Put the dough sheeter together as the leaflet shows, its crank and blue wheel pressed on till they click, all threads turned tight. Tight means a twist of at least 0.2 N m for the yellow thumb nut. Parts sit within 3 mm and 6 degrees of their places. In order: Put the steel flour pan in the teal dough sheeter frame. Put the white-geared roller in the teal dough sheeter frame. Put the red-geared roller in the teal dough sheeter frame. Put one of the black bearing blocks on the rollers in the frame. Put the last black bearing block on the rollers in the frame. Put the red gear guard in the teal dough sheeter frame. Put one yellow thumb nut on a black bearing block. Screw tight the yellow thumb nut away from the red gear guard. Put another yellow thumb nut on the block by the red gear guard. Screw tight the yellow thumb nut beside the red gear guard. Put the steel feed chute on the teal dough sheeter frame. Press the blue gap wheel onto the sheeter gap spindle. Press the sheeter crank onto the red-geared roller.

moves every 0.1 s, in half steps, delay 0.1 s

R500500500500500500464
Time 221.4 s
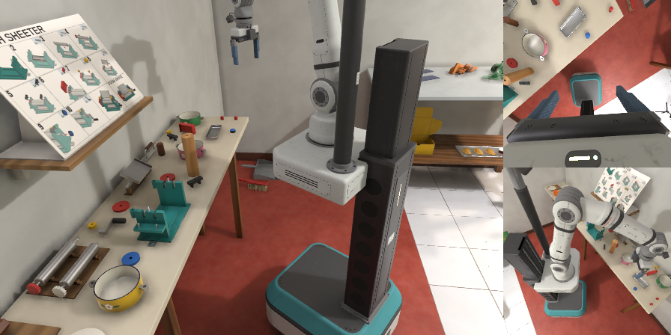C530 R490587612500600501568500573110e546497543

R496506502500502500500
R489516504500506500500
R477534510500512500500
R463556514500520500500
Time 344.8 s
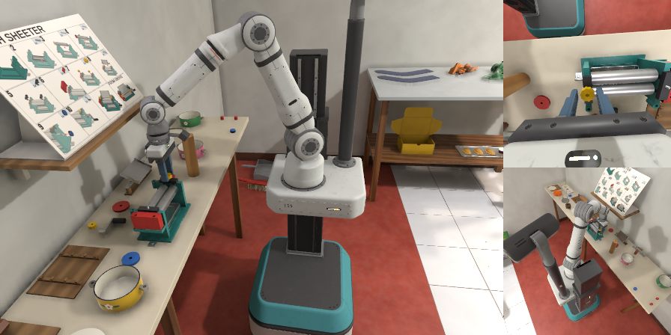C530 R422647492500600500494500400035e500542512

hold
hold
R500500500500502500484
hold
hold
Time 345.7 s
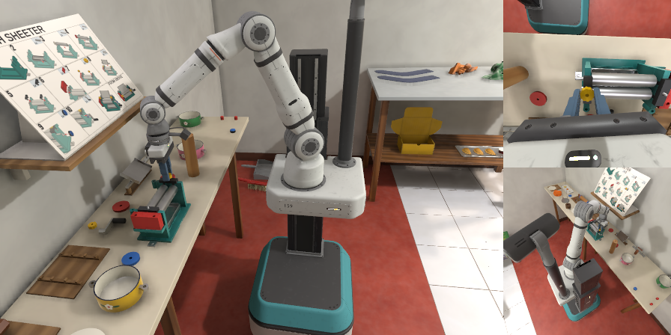C530 R422647492500600500489500401025e500542512

R500500500500622500500
R500498500500626500500
R500498500500628500500
R500498500500628500500
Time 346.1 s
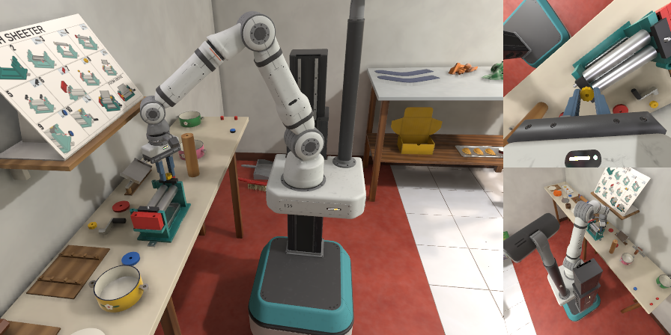C530 R422647492500600500427500432025e500542512

R500498500500628500500
R500498500500628500500
R502498501501628498500
R502498501501626498500
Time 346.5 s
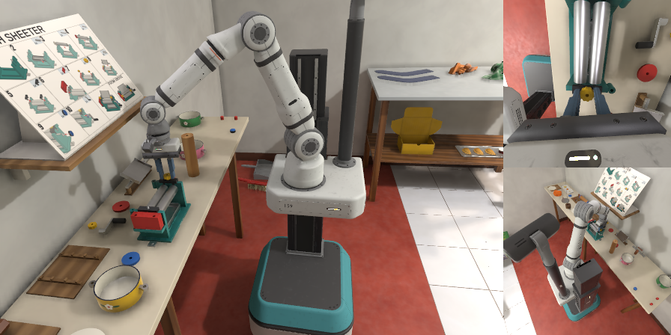C530 R421647492499600500403500524025e500542513

R502498501501626498500
R502498501500628500500
R502498501500628500500
R502498501501628498500
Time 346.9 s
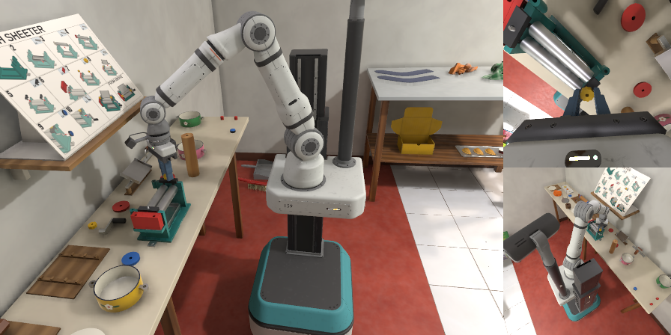C530 R421647492499600500446500584025e500542513

R502498501501628498500
R502498501500628500500
R502498501500626500500
R502498501500626500500
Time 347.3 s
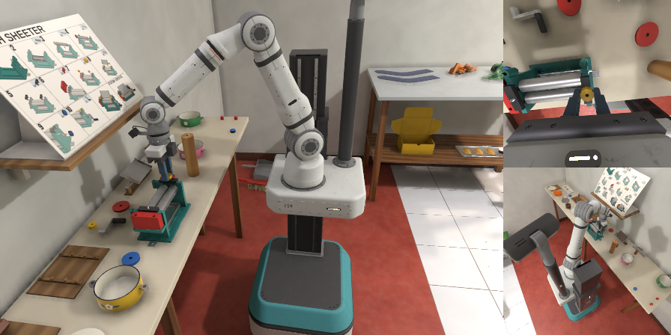C530 R421647492500600500531500595025e500542513

R500498500500628500500
R500498500500628500500
R500498500500628500500
R500498500500628500500
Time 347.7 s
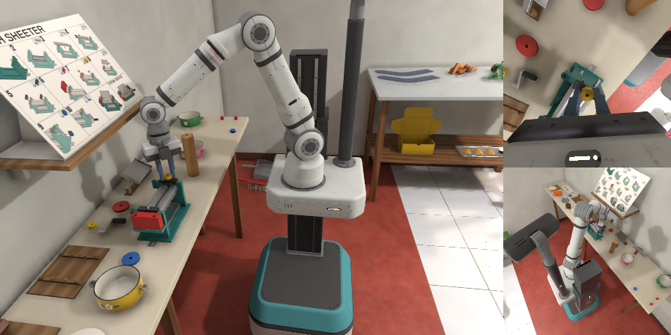C530 R421647492499600500596501527025e500542513

R500498500501628498500
R500498500501626498500
R500498500500626500500
R500498500500614500500
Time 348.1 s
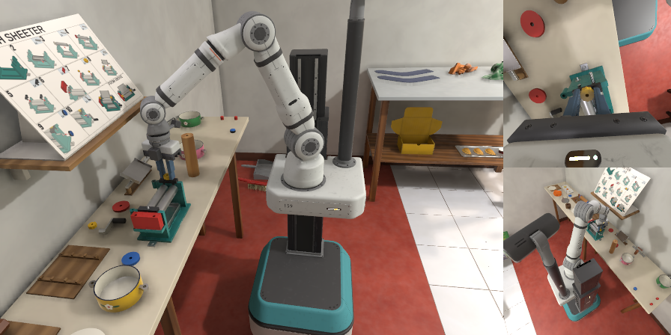C530 R422647492500600500588500453025e500542512

R500498500500570500500
R500498500500526500500
hold
hold
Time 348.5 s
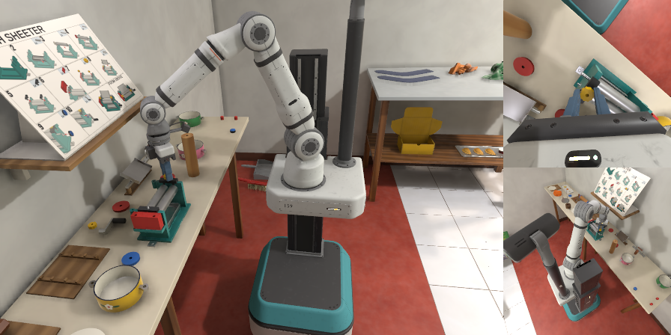C530 R422647492500600500553500415025e500542512

R500498500500500500510
hold
hold
hold
R500500500500486500500
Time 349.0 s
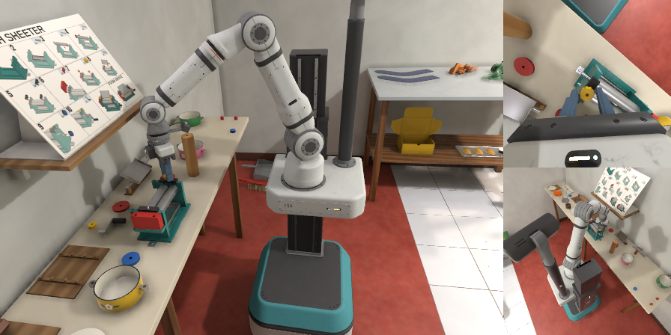C530 R422647492499600500553500415035e500542512

R500500500500442500500
R500500500500400500500
R500500500498378499500
R502500501498374499500
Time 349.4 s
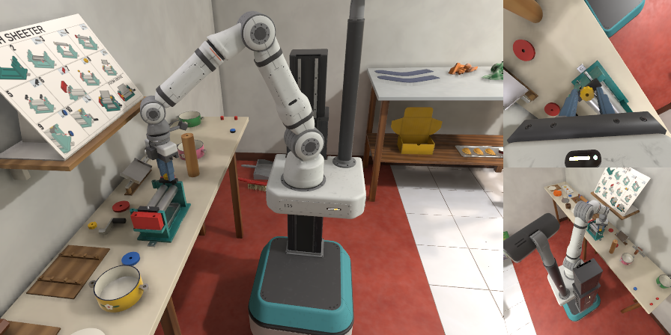C530 R421647492499600500579501438035e500542512

R500500500500372500500
R500500500500372500500
R500498500500372500500
R500500500500372500500
